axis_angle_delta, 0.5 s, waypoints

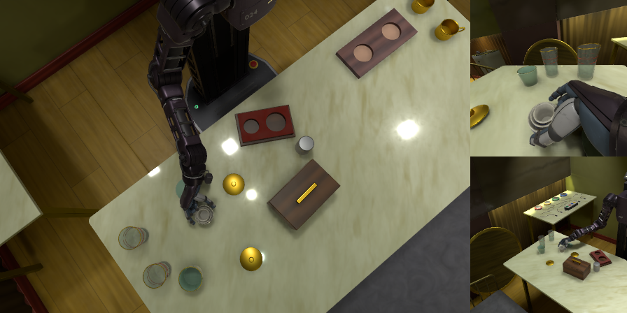R 410 -443 44, 75 4 -66, 2 -100 -3, 46, tips 12 -1 104, 12 79 106, 5 37 62, -9 34 55, -18 33 49. Base. Camera 485 -356 1043, -15 11 -98, 62 79 -1

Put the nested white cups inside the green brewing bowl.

position: 0.0 0.0 -0.2; gripper: 2.3; thumb: 0.1 1.3 0.0; index: 0.1 -1.3 0.0; middle: 0.0 0.0 -0.1; ring: 0.0 0.0 -0.1; little: 0.0 0.0 0.0
base: 0.0 0.0 0.0
